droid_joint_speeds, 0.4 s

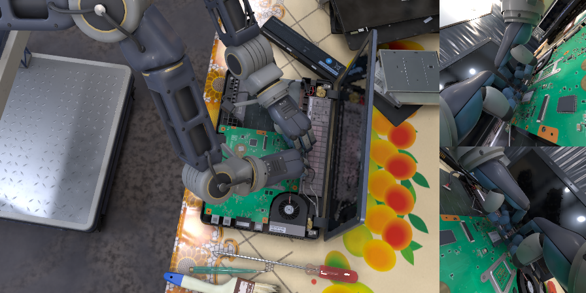R joints -11 80 -41 82 -39 -64 51, 869 -185 27, 37 17 -91, 83 38 41, 0, tips 17 37 67, 15 40 104, 5 37 62, -8 34 56. L joints 12 93 52 68 -62 -21 -13, 874 -156 29, 41 -44 -80, -54 59 -60, 0, tips 18 -37 67, 14 -40 104, 5 -37 62, -9 -34 56. Torso joints 550. Camera 790 -483 936, -8 33 -94, 99 16 -2

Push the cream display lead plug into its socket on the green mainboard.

[0.00, 0.00, 0.00, -0.01, 0.00, 0.01, 0.00, 1.00, 0.000, 0.000, 0.000, 0.000, 0.000, 0.000, 0.000, 0.000, 0.000, 0.000, 0.000, 0.000, 0.00, 0.00, 0.00, 0.00, 0.00, 0.00, 0.00, 1.00, 0.000, 0.000, 0.000, 0.000, 0.003, -0.001, 0.000, 0.000, 0.000, 0.000, 0.000, 0.000, 0.000]
